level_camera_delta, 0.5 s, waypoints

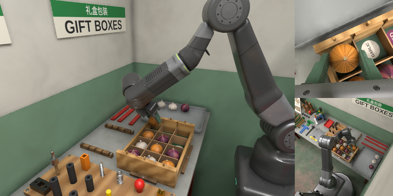R 29 410 708, 38 84 39, 71 0 -70, 50. Base. Camera 499, 0 40 92, 100 0 0

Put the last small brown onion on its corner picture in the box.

R499522500500499499515 B500500500
